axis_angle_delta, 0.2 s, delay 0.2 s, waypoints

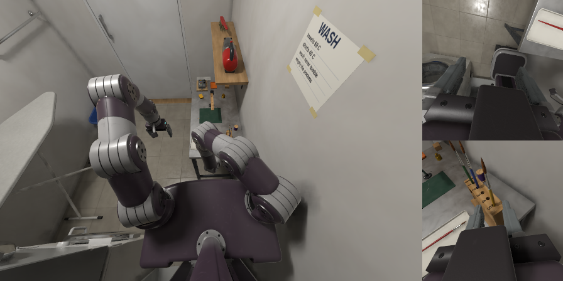R 431 -125 129, 74 -50 -45, -57 -82 -1, 36. L 464 271 250, 0 0 -100, 0 -100 0, 94. Camera 11 -1 953, 50 -2 -87, -4 -100 0

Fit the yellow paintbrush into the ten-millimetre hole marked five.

right position: -4.4 3.2 3.0; rotation: 0.56 0.83 0.03 7.7; gripper: 8.0
left position: 0.0 0.0 0.0; rotation: 0.26 -0.96 0.01 0.1
